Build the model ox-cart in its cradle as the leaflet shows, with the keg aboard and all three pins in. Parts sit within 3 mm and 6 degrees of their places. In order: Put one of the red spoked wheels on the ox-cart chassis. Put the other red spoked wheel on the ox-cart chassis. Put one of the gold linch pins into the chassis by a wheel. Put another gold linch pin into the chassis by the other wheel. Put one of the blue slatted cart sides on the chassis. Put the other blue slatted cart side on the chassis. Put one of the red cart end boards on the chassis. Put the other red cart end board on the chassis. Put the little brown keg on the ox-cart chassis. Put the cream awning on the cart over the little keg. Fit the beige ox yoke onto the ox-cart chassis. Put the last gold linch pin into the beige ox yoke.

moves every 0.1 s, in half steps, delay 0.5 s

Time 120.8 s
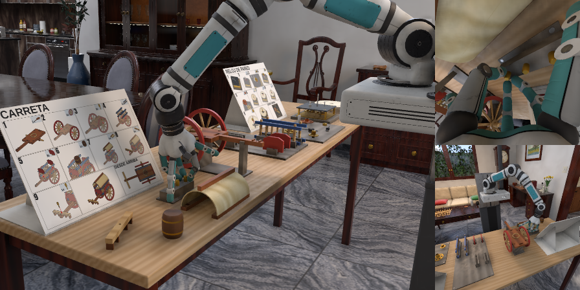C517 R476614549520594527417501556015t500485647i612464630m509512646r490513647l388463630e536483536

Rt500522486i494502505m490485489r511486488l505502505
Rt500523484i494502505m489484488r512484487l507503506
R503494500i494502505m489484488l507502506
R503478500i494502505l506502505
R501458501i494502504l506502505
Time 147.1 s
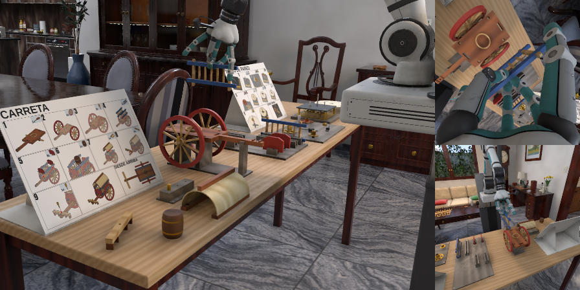C517 R492544621470593519552500586005t500491646i591470645m506510646r494509646l411471645e587437561

R503560500
R504538501
R506514500
hold
Rr510482487
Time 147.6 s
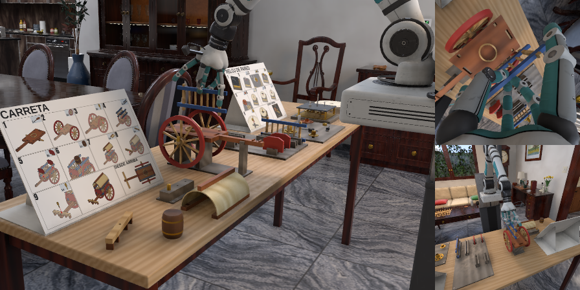C517 R486566617470594519551499586005t500491646i591470645m506510646r494509646l411471645e575444565

hold
R501498501m490482486
R503498503497500500500
R503500503
R503504503
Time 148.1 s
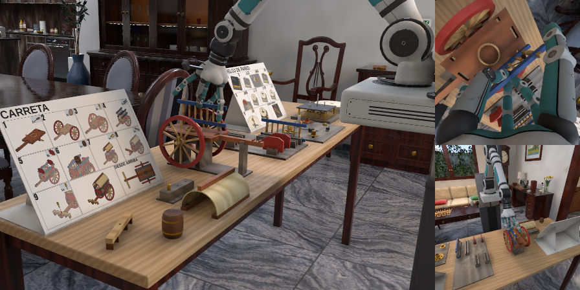C517 R486575617469593519551500586005t500491646i591470645m506510646r494509646l411471645e571448568

R504508501
R503508500
R503508500
R503508500
R503508500
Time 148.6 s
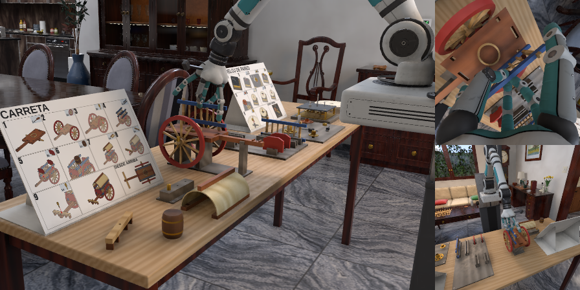C517 R486576617470594517551501586005t500491646i591470645m506509646r494509646l411471645e570448568

R503504500
hold
hold
Rt500512493m495491494r505490494
Rt500501500m500499500r500499500
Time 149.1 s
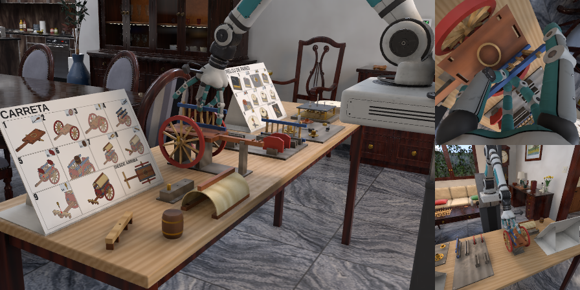C517 R486579617470594517551501586005t500490646i591470645m506509646r494509646l411471645e569449569

Rt500499500m500501500r500501500
hold
Rt500500499m500500499r500500499
Rt500499499i501500499m501501499r499501499l498499499
Rt500497499m501502500r498502500
R503494500m501501500r499501500
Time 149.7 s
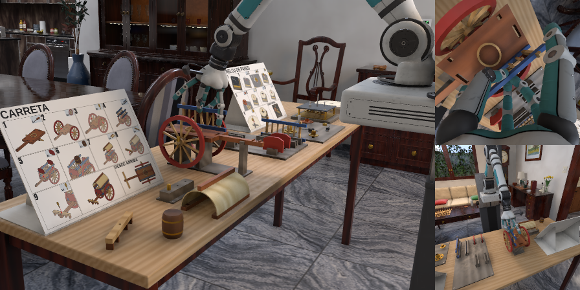C517 R486579617470594517551501586009t500488648i591470645m507511647r493511647l411471645e569449569

R506480500
R507460499i502499499l498500499
R513436499t500499500i510497494r499501500l490497494
R521420502i513496492m501501500l487496492
R537422517503500500500i513496491l484495490
R555436536506500500500i511497491r499500501l490496493
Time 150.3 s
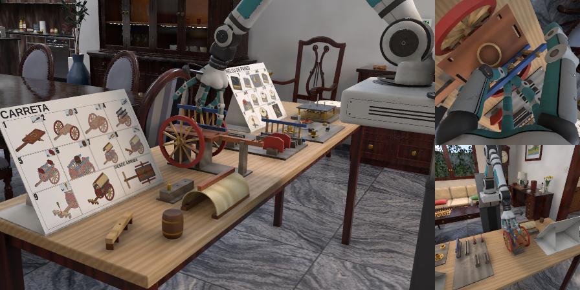C517 R486578617470594517551501586013t500485646i592470644m508512646r492512646l410471644e569449569

R569468550507500499500i508497493l493497494
R577498559506502497500i506498495l495498495
R576522563506502497500
R576532563507502499500
R574536561507502499500
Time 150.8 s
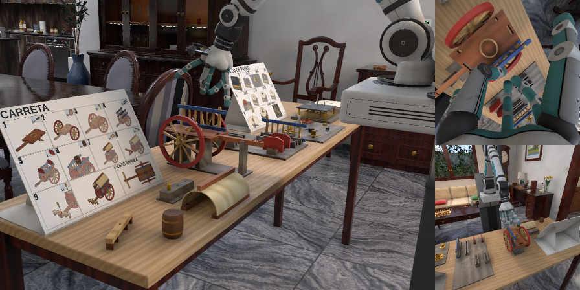C517 R491562618469593519551500586015t500484646i604466637m509513646r491513646l397467637e580441564

R574536561
R576536560503500500500
R574536561504500501500
R574536561
R574536561
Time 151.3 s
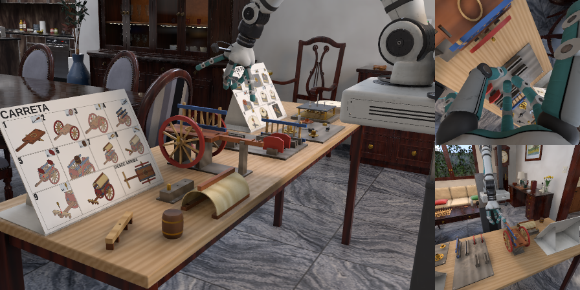C517 R513563636471592525552494585016t500484646i613463629m509513646r490513647l388463629e589439569

R574536561499500501500
R574536561
R574536561497500503500
R574536559497500503500
R573536560497498503500
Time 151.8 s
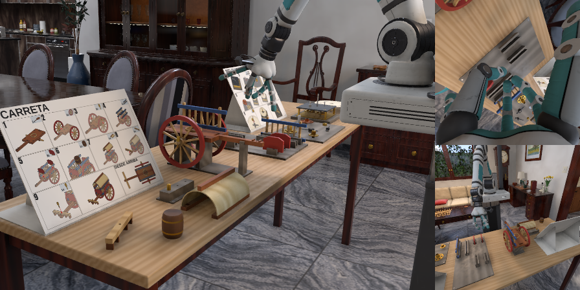C517 R533574653470592527552492585016t500484646i613463629m509513646r490513647l388463629e592443580

R572538559497498503500
R566538553496500504500
R556536546497500503500
R541532533499500501500
R524526519
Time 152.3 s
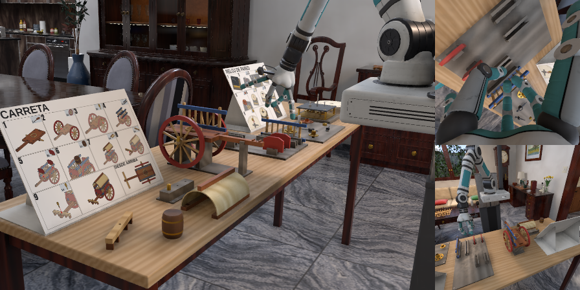C517 R551583669468592525552495585016t500484646i613463629m509513646r490513647l388463629e597449592

R511514506
hold
hold
R500496497500500500500
hold
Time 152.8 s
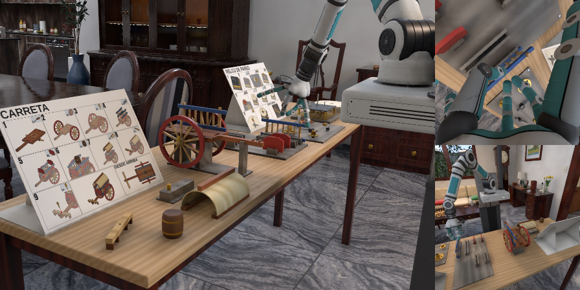C517 R567594683465591521551500586016t500484646i613463629m509513646r490513647l388463629e604459605

R500500497t500498501m501502501r499502500
R499508499t500496501m502503501r498503500
R496518499t500497500
R494522500
R496522501
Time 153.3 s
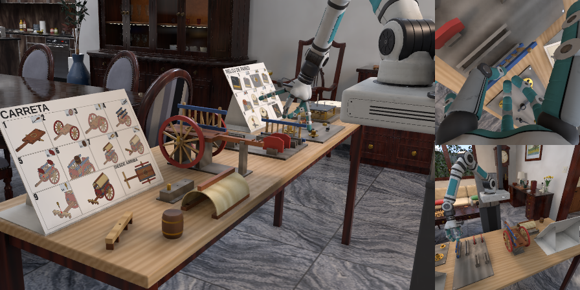C517 R569596684465591521551500586016t500484646i613463629m509513646r490513647l388463629e604460607

R497518500
R499516499
R500508500
hold
hold
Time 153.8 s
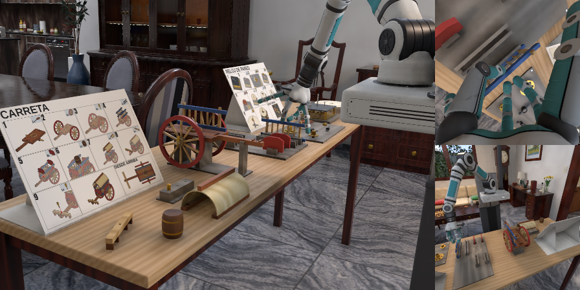C517 R568600684465591521551500586022t500481647i613463629m511516647r489515647l388463629e603463608

hold
hold
R500498497
R499498496
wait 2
R501496499
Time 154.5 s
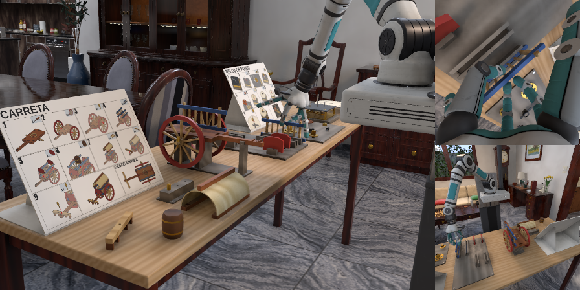C517 R567603684465591521551500586023t500481646i613463629m511516647r488516647l388463629e602465610

hold
Rt500503500m498496499r503497499l499500500
Rt500505500m497495499r504496499
Rm497495500r503496500
Rt500505500m497496500r502496500
Rt500505500m497496500r502496500
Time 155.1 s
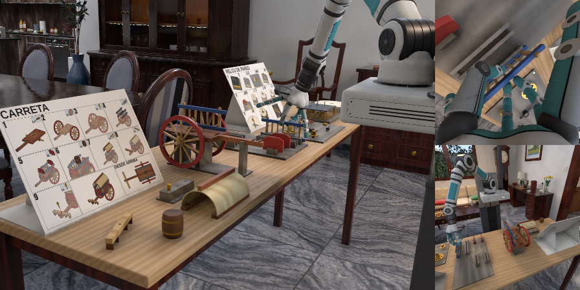C517 R567603684465591521551500586023t500481646i613463629m511516647r488516647l388463629e602465610

Rt500505500m497496500r503496500
Rt500501500m499499500r501499500
Rt500509494i498501502m495493494r505493495l502501501
Rt500517488i494502505m490486489r509487489l504501504
Rt500523483i494502505m487482485r512483485l506502505
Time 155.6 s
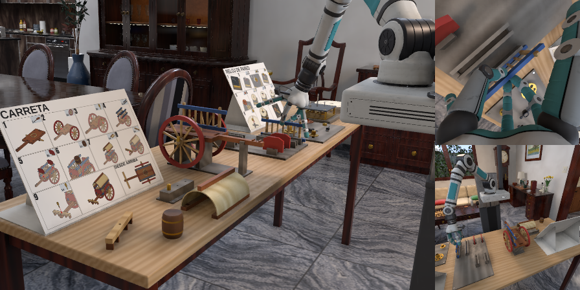C517 R567603684465591521551500586011t500487647i613463629m508511647r492511647l387463629e602465610

R501488499t500521485i494502505m488483487r511484487l506502505
R503468497i494502505l506502505
R501450496i494502505l506502505
R500436497i494502504l506502504
R485436484i494502504m489483487l506502504
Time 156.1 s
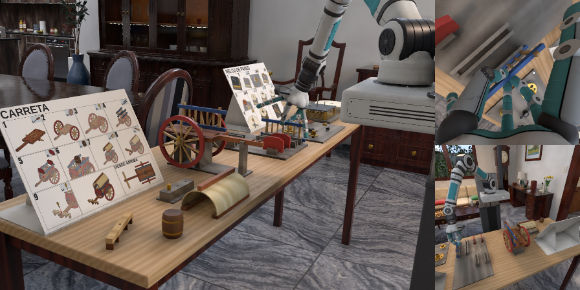C517 R567603684465591521551500586006t500489646i609464632m506509646r494509646l390464631e602465610

R458442457i494502504l506502504
R437452439i493502504l506502504
R430458431
R429460430
R429462430i497501501
